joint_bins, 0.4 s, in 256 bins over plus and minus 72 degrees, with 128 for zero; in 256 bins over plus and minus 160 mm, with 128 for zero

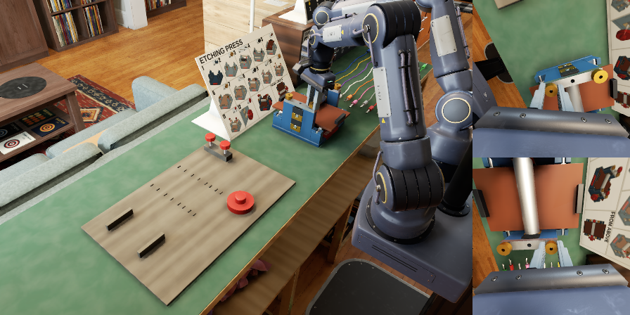R joints 4 35 11 79 -28 71 -78, 541 -232 150, 0 0 -100, 100 5 0, 22. L joints -49 46 -18 82 -4 65 105, 448 -63 150, 0 0 -100, 93 -38 0, 23. Torso joints 530. Base. Camera -17 895 773, 49 -60 -64, -77 -64 1

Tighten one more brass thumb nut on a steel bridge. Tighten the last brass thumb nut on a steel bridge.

116 127 110 128 139 125 211 0 141 126 149 129 113 129 50 0 128 128 128 128
